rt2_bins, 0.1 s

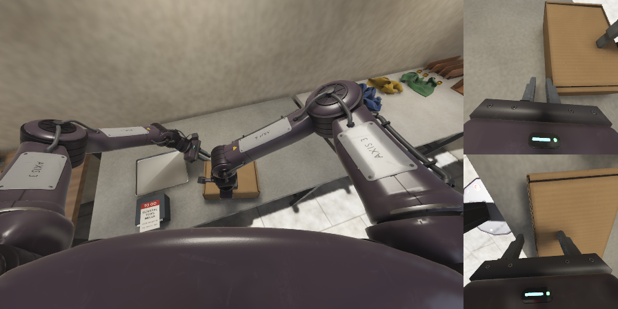R 359 23 891, 11 0 -99, 99 5 11, 71. L 536 121 875, -4 -69 -73, -100 6 0, 20. Base. Head 0 57. Camera 126 2 1555, 54 0 -84, 0 -100 0

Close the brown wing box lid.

0 129 127 137 128 129 129 92 130 129 139 128 128 128 209 128 128 128 128 128
